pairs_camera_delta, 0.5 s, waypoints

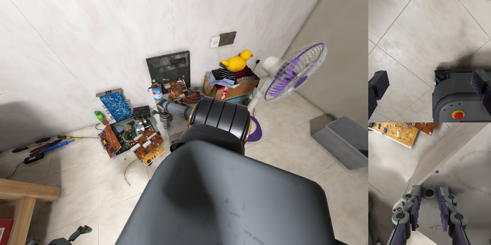R -123 30 919, 0 57 82, 39 -76 53, 23. L -427 504 495, 0 58 82, 39 -75 53, 106. Camera 788, 0 -58 -82

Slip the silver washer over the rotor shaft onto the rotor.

R: position x=+0 y=-28 z=-32 rotation rx=+0.3 ry=+0.7 rz=+1.4 grip=-3 | L: position x=+0 y=+0 z=+0
